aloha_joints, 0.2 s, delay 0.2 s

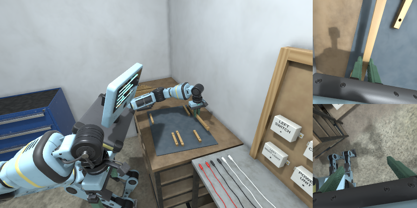R joints 66 138 1 111 144 -105 15, 272 -419 283, 0 0 -100, 0 -100 0, 110. L joints 132 33 -78 61 87 -106 -43, 654 293 74, 1 0 -100, -95 -31 -1, 14. Torso joints 275. Base. Camera 486 -699 759, -11 86 -50, 99 8 -8
[2.295, 0.575, -1.366, 1.071, 1.519, -1.842, -0.754, 0.13, 1.148, 2.400, 0.016, 1.930, 2.507, -1.834, 0.262, 1.00, 0.275, 0.000, 0.000, 0.000]

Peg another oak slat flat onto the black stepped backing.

[2.295, 0.891, -1.357, 1.413, 1.595, -1.872, -0.510, 0.00, 1.149, 2.404, 0.020, 1.922, 2.510, -1.840, 0.259, 1.00, 0.272, 0.000, 0.000, 0.000]
